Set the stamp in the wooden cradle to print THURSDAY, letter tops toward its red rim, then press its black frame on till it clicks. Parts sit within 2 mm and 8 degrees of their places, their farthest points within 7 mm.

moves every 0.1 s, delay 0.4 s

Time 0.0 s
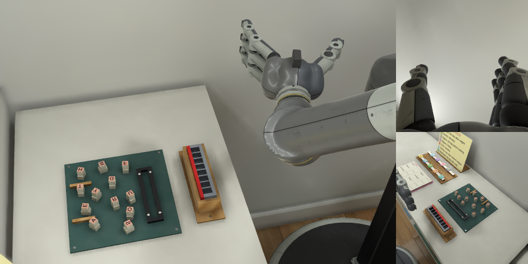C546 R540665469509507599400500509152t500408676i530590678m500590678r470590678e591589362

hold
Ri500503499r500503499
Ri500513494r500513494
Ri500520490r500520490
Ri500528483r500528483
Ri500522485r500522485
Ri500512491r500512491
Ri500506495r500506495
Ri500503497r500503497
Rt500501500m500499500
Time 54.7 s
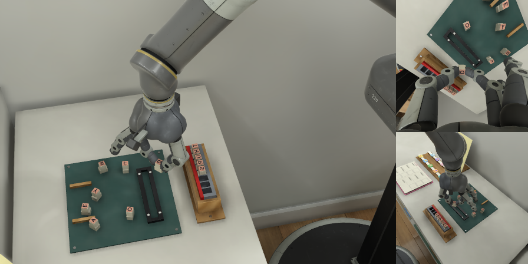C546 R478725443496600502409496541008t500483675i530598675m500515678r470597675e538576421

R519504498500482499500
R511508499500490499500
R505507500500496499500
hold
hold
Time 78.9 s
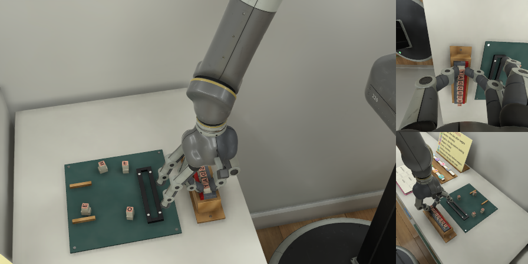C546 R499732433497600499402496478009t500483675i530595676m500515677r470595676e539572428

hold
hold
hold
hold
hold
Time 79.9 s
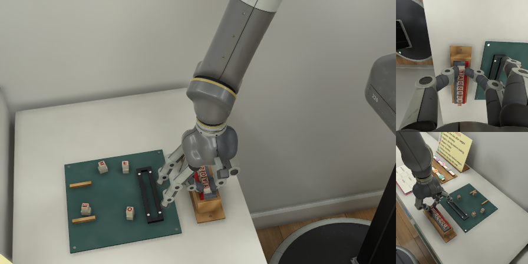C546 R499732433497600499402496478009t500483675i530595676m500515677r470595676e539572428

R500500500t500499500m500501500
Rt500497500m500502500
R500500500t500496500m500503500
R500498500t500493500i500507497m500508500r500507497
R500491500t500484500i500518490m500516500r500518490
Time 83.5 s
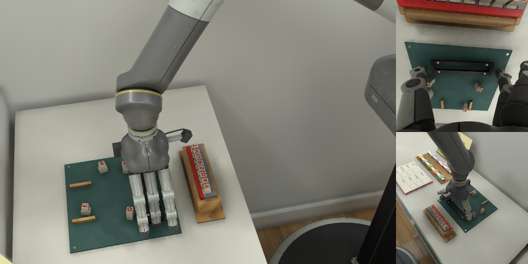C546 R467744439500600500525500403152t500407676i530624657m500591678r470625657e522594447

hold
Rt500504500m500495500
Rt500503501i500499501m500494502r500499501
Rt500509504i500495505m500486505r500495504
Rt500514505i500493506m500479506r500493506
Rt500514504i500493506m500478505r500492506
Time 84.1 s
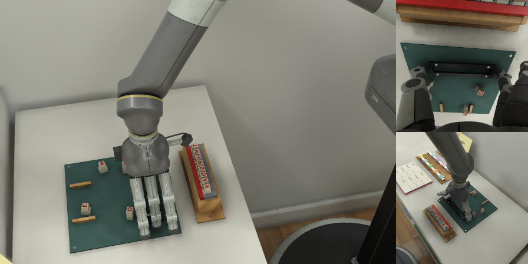C546 R467746439500600500525500403152t500407676i530624657m500591678r470625657e521595447

R501497500i500492506r500492506
R501490500i500492506r500492506
R500479500t500512504i500492506r500492505
R501469500i500492505r500492505
R507462502t500513504i500492505r500492505
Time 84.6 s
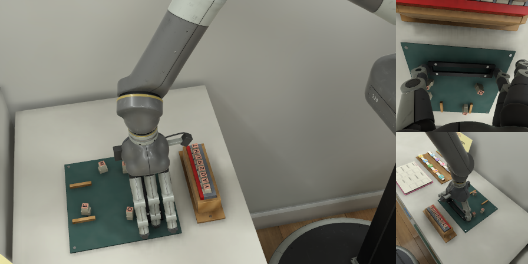C546 R467745439500600500525500403151t500411677i530617664m500585679r470616664e522594447

R515462504m500482504r500492505
R528473508500501500500i500494503r500492504
R539487512r500492504
R543496513i500495502r500493504
R541500512500501499500i500495502
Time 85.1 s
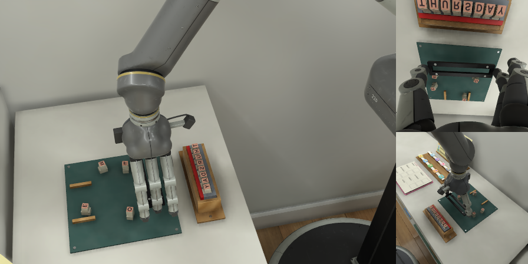C546 R470728440500600500525500403151t500411677i530605672m500585679r470604671e530581448

R535502510i500495502
R526504508
R516507505
R507507502
R503505501
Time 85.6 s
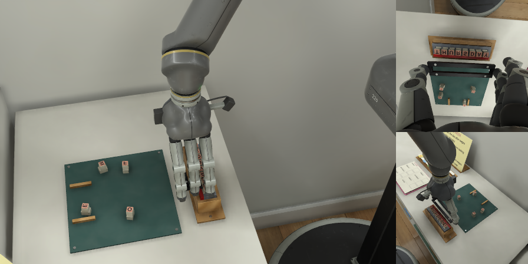C546 R492725447500600500523500403151t500411676i530597675m500585679r470595676e540570452

hold
R500500500500501500500
hold
hold
hold
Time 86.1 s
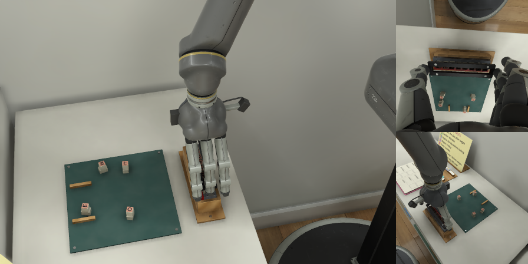C546 R496728448500600500523500403151t500411677i530595676m500585679r470595677e540570452

hold
R500501500
R500503500
R500504500
R500505500
R500505500
R500505500
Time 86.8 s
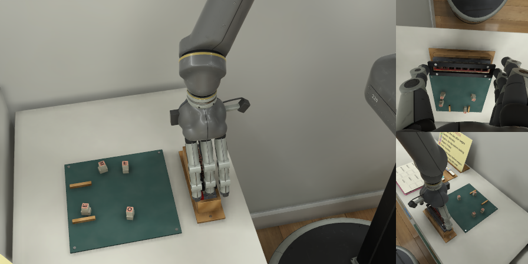C546 R496728448500600500522500403151t500411677i530595676m500585679r470595677e540571452

R500504500
R500504500
R500505500
R500505500
R500504500
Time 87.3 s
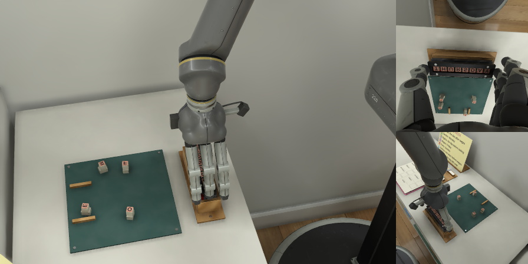C546 R496731448500600500522500403151t500411677i530595676m500585679r470595677e538572452

hold
hold
R500502500t500516505i500501500m500474506r500502499
R500503500t500528507i500503499m500454506r500504498
R500504500t500539507i500502499m500438503r500503498
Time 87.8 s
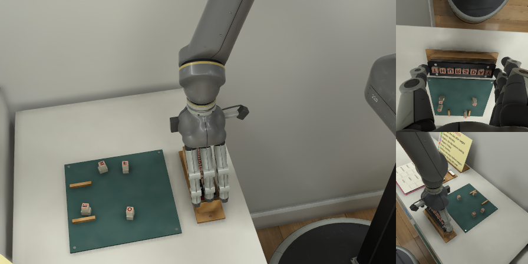C546 R496733448500600500522500403151t500411677i530595676m500585679r470595677e536574452

R500505500t500540507i500499500m500437503r500500499
R500507500m500437502r500498501
R500508500i500498501
R500510499t500540506
R500511499
hold
R500510500
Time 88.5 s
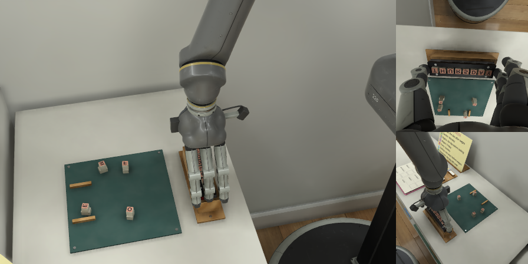C546 R496733448500600500522500403149t500412677i530596675m500585679r470596675e536574452

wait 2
R500507500t500533507i500499501m500446504r500498500
R500504500t500526506i500498501m500457505r500498501
R500503500t500520506i500495502m500467506r500495502
R500501500t500513504i500494502m500479505r500492503
R500499500t500510503m500484504r500496502
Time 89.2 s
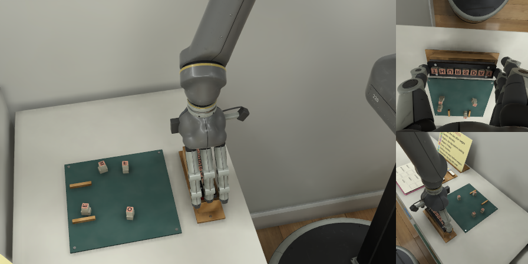C546 R496734448500600500522500403149t500412677i530595676m500585679r470594676e536574452

R500498500i500500499r500501500
Ri500503499r500504498
hold
Ri500503499m500484504r500503498
hold
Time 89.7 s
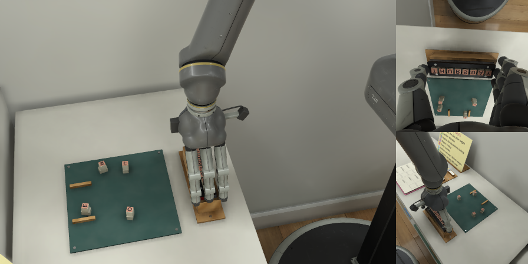C546 R496733448500600500522500403151t500411676i530589678m500585679r470589679e536574452

hold
R500500500
R500501500
R500501500
hold
hold
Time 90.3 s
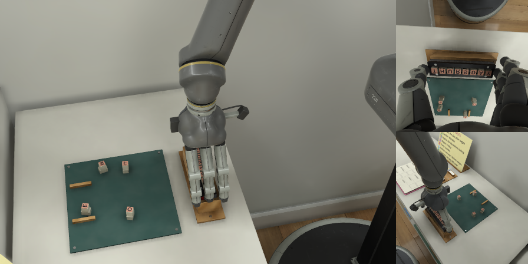C546 R496733448500600500522500403151t500411676i530593677m500585679r470593676e536574452

Rt500505502m500492502
Rt500501500m500500501
Rt500499500m500501500
Rt500499501m500502501
R500500500m500501500
Rt500498500i500502499r500502499
Ri500513494m500501500r500513494
Ri500514493
Ri500514492r500513493
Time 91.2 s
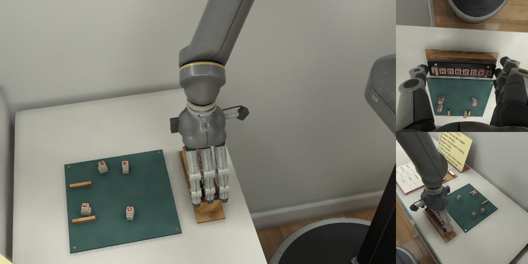C546 R496733448500600500522500403152t500409676i530593677m500589679r470594676e536574452

R500495500i500514491r500514491
R500487500i500514490r500515490
R500476501501500501500i500512491m500501499r500513491
R499465502503500503500i500508493r500508493e525475487
R496460504507499507500i500505496e530471479
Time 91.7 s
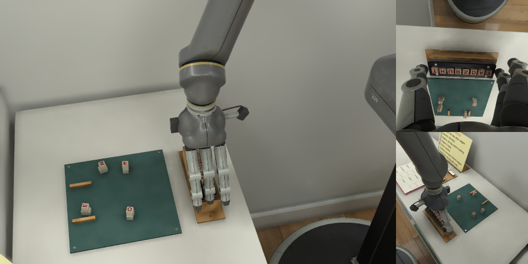C546 R496733448500600500522500403152t500408676i530610668m500590679r470610668e537574452

R493462506511499511500r500504496e531474472
R491467508512500513500i500502499r500503497e529479467
R491474508511501512500r500503497e524486468
R493479506510500510500r500503497e519491470
R494482506510500509500r500503497e516494470
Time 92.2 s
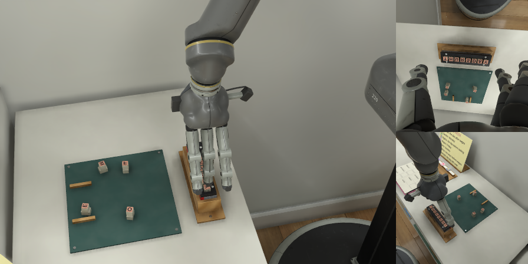C546 R494714450489599510523512403152t500408676i530624658m500591678r470619662e551560444

R494483506509500509500r500507494e514496469
R493483505509500509500r500507494e514498468
R493483505509500509500e514500468
R494482506509500509500e514501469
R495483506509501508500e512502474
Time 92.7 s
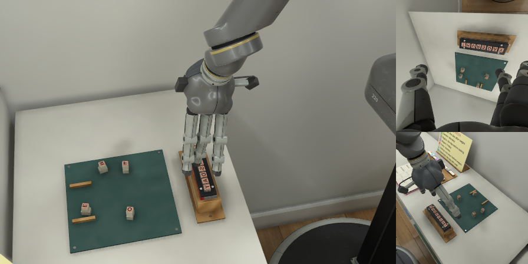C546 R490702454470592527518533407152t500408676i530625657m500591678r470618663e562555429

R495486504507501507500e509502481
R496491503505500505500e505502488
R498496502503500503500e502501494
R499499500
hold
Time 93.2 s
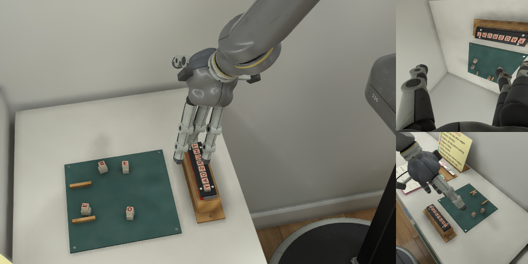C546 R486693457457581540511548413152t500408676i530625657m500591678r470625657e569555416

hold
hold
hold
hold
hold
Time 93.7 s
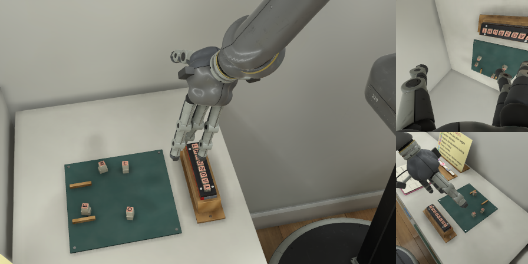C546 R486692458455579542510551414152t500408676i530625657m500591678r470625657e570555414

hold
hold
hold
hold
hold
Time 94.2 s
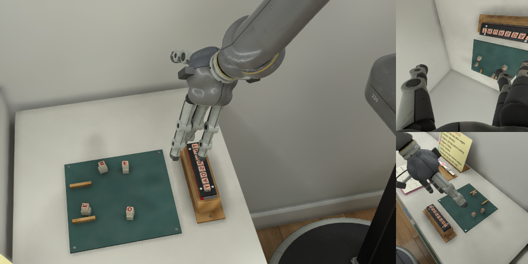C546 R486692458455579542510551414152t500408676i530625657m500591678r470625657e570555414

hold
hold
hold
hold
hold
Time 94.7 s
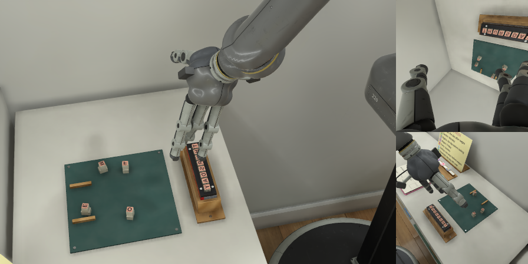C546 R486692458455579542510551414152t500408676i530625657m500591678r470625657e570555414

done
